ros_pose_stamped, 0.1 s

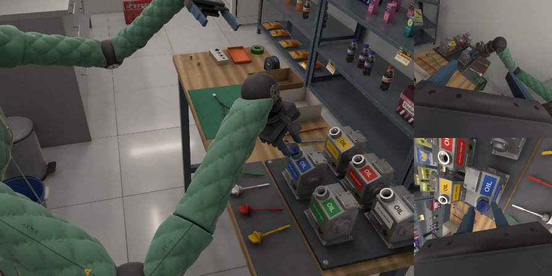R 930 -228 999, 50 1 -87, -75 -49 -44, 38. L 817 96 1218, 26 -92 -30, -88 -35 33, 110. Camera 537 -927 1630, 18 77 -62, 97 -23 0
right_pose: {position: {x: 0.9303, y: -0.2275, z: 0.9995}, orientation: {x: -0.835, y: 0.485, z: -0.223, w: 0.133}}
right_gripper: {position: 0.0378}
left_pose: {position: {x: 0.8166, y: 0.0956, z: 1.2181}, orientation: {x: 0.718, y: -0.368, z: 0.400, w: 0.434}}
left_gripper: {position: 0.1100}

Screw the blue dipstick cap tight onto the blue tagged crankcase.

right_pose: {position: {x: 0.9305, y: -0.2272, z: 1.0001}, orientation: {x: -0.929, y: 0.264, z: -0.248, w: 0.073}}
left_pose: {position: {x: 0.8166, y: 0.0953, z: 1.2181}, orientation: {x: 0.718, y: -0.368, z: 0.400, w: 0.434}}
